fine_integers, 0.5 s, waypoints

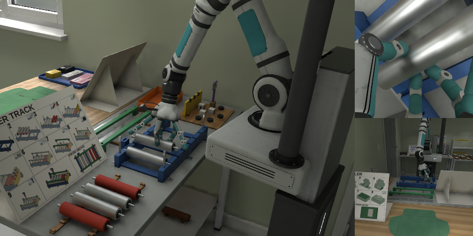R 439 58 85, -5 30 -95, 17 -94 -31, 33, tips 0 -25 146, 110 -36 132, 11 21 145, -11 21 145, -111 -36 130. Base. Camera -289 1046 756, 51 -75 -42, -81 -58 7
43924,5793,8500,-28176,-2565,379,3268,0,-2530,14589,11033,-3613,13151,1119,2105,14471,-1148,2094,14480,-11132,-3649,12960,0,0,0

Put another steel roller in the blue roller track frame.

43896,5879,6418,-28162,-2510,-116,1777,0,500,12604,11181,-3667,13044,257,-270,13079,-212,-274,13089,-11135,-3657,12952,7,-1,0
